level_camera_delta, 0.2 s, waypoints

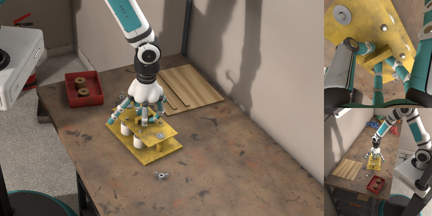R 2 867 1031, 0 100 0, 60 0 -80, 30, tips 0 -23 146, 103 -34 137, 12 19 146, -13 19 146, -103 -34 137. Base. Camera 948, 4 62 78, 100 -7 0

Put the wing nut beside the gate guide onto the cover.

R500484500500500500501t500500501i509497493m500499500r500499500l492497493 B500500500
